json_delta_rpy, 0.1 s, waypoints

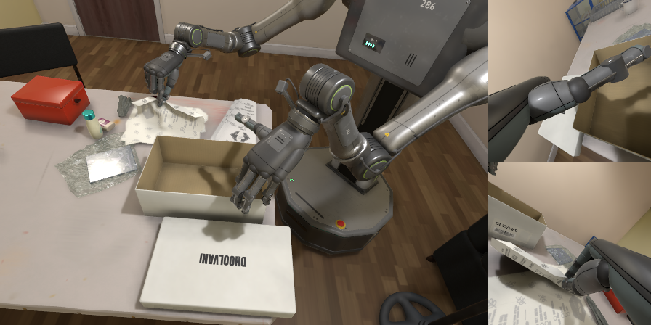R 701 -417 804, 38 16 -91, 86 31 41, 0, tips 18 47 149, 20 62 150, 8 54 74, -12 51 66, -26 50 60. L 703 82 877, 0 0 -100, -100 0 0, 82, tips 146 -24 50, 25 -124 148, 5 -124 149, -15 -125 145, -32 -83 130. Camera 997 336 1367, -46 -49 -74, -78 62 7

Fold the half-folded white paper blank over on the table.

{"right": {"position": {"x": -6.2, "y": -9.5, "z": -8.2}, "rotation": {"roll": 12.7, "pitch": -7.3, "yaw": -2.3}, "thumb": {"thumb_x": 0.5, "thumb_y": 15.0, "thumb_z": -4.9}, "index": {"index_x": 1.7, "index_y": -13.8, "index_z": -4.5}, "middle": {"middle_x": 0.0, "middle_y": -0.8, "middle_z": 0.6}, "ring": {"ring_x": -0.4, "ring_y": -0.2, "ring_z": 0.5}, "little": {"little_x": 0.5, "little_y": 0.0, "little_z": 0.0}}, "left": {"position": {"x": -0.1, "y": 0.0, "z": -1.0}, "rotation": {"roll": 0.0, "pitch": -0.1, "yaw": 0.0}, "grip": 0.73, "thumb": {"thumb_x": 0.0, "thumb_y": 0.0, "thumb_z": -0.1}, "little": {"little_x": 2.0, "little_y": 0.0, "little_z": -0.2}}}
